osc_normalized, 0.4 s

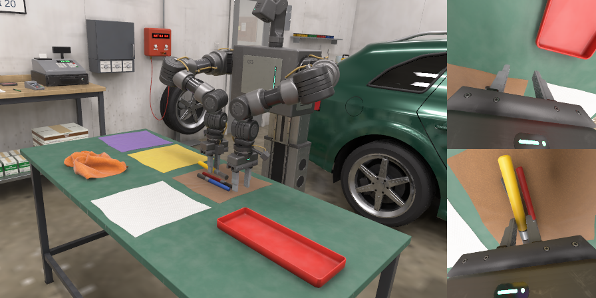R 390 5 863, 0 0 -100, -100 9 0, 21. L 460 226 885, 0 0 -100, 100 0 0, 48. Base. Camera 1303 981 1389, -67 -68 -31, -72 69 5

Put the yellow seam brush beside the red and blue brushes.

[-0.023, 0.035, -0.142, -0.003, 0.001, 0.097, 0.69, 0.000, 0.000, 0.000, 0.000, 0.000, 0.000, 0.12, 0.000, 0.000, 0.000]
